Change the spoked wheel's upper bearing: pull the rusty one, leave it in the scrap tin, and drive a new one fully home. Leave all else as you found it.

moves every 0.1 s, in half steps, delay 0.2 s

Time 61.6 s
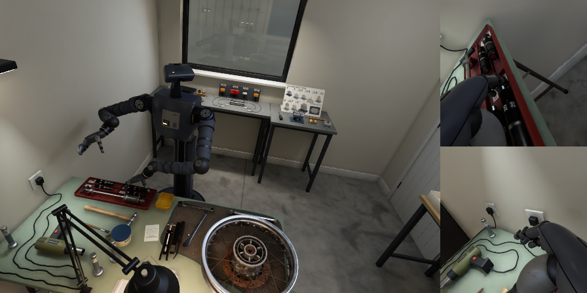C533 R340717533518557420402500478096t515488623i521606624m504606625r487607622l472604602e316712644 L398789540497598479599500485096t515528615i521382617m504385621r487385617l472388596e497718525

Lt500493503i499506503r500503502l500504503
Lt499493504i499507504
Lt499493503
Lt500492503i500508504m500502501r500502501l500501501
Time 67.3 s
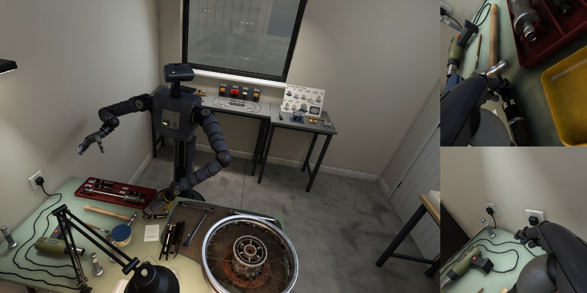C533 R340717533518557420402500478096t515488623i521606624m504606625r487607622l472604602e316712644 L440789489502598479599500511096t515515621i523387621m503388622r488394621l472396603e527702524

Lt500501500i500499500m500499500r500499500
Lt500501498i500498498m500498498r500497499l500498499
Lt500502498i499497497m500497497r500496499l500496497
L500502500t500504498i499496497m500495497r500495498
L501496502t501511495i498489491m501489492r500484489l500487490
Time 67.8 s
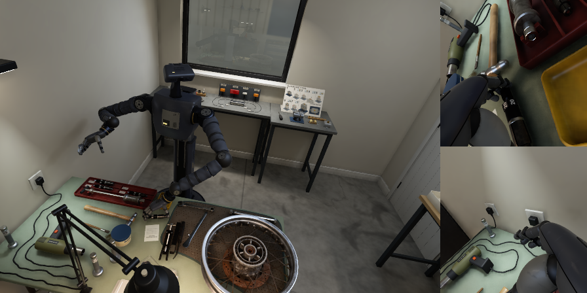C533 R340717533518557420402500478096t515488623i521606624m504606625r487607622l472604602e316712644 L440789489502598479599500511096t515517621i524385620m502386621r488393621l472396602e527702524

L500486500t500511494i497489491m502487490
L500474500500498500500t501509494i496491491m503488490
L498468501500496500500t499504496i498498498m501497498r500496497l499495496
L496464501499486498500t500502498i500502502m500502503l499496496
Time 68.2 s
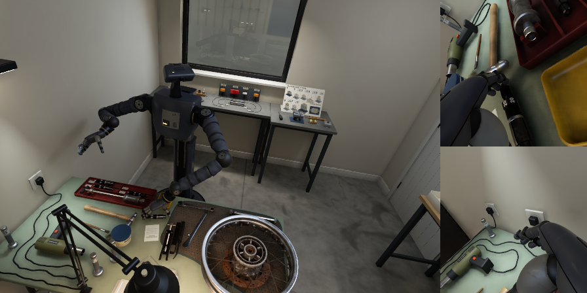C533 R340717533518557420402500478096t515488623i521606624m504606625r487607622l472604602e316712644 L440788489503598479599500511096t515526616i522376612m503377614r488379613l472386595e528701524

L494464500499474496500m500504504
L489468499496456495500
L487476498496440495500i500501501
L484480497494430494500e464536499
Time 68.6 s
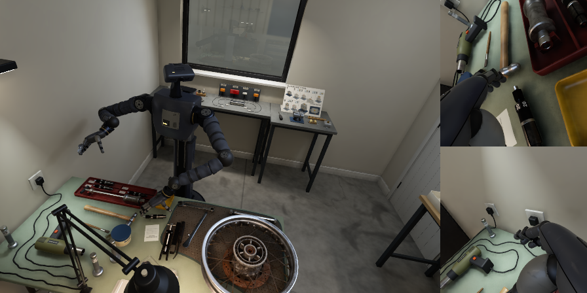C533 R340717533518557420402500478096t515488623i521606624m504606625r487607622l472604602e316712644 L439781489506598479598498522096t515531612i521375611m504374613r488375610l471380590e530701524

L482482496493424492500e442534492
L480482496493422492500e427532488
L480484498493422492500e417530490
L482484497493422492500e406524491
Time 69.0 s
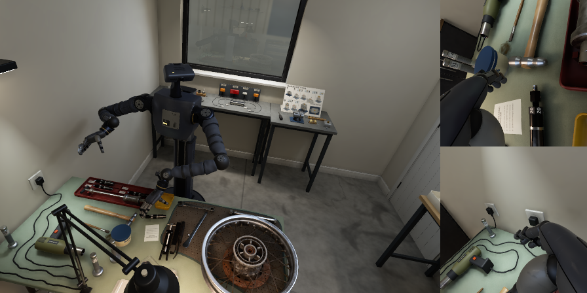C533 R340717533518557420402500478096t515488623i521606624m504606625r487607622l472604602e316712644 L437776488521596482574496567096t515531612i521376612m504375613r488375610l471380589e523709525

L484486497493424492500e403520494
L486488496495432491500e410516500
L487490498497442492500e421510503
L491492499498460494500
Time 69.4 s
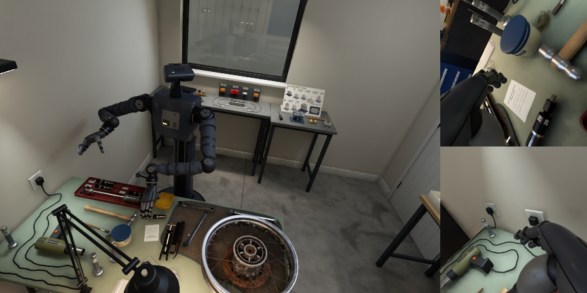C533 R340717533518557420402500478096t515488623i521606624m504606625r487607622l472604602e316712644 L434772488533594494523498597096t515531612i521376612m504375613r488375610l471380589e504714523

L496494499497476497500
L498498501499488498500
hold
hold
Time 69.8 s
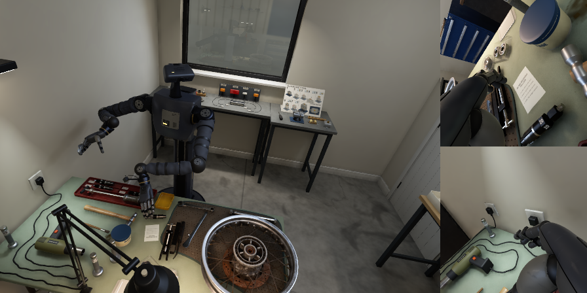C533 R339717533518557420402500478096t515488623i521606624m504606625r487607622l472604602e316712644 L432770488537593504490500600096t515531612i521376612m504375613r488375610l471380589e491716524

hold
Li500501501m500501500
Lt500496504i501505505m500503503r500509504l500501501
Lt502491507i502511509m501509507r500541506l500517512
Lt502485509i503514509m502514510r501576482l505558513
Lt502486507i502514507m502515509r502571459l508577486
